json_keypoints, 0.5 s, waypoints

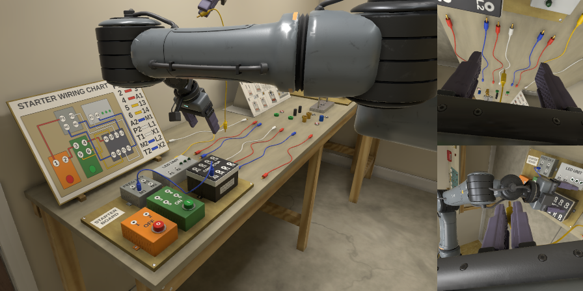R 575 -92 1322, 0 76 -65, 42 -59 -69, 10. L 541 -39 1000, 0 -50 -87, 100 0 0, 75. Base. Camera -19 642 1353, 54 -72 -43, -80 -60 0
{"right": {"points": [575.3, -183.0, 1399.3, 568.9, -82.6, 1332.2, 581.7, -100.5, 1311.1]}, "left": {"points": [540.4, 21.2, 1104.2, 588.2, -38.3, 1000.2, 493.1, -38.7, 1000.1]}, "base": [0.0, 0.0, 0.000]}

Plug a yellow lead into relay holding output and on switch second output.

{"right": {"points": [575.5, -183.1, 1399.1, 571.2, -85.9, 1328.0, 580.0, -97.8, 1314.1]}, "left": {"points": [541.1, 22.1, 1103.6, 588.1, -38.3, 999.7, 493.0, -38.1, 1000.0]}, "base": [0.1, 0.1, 0.000]}
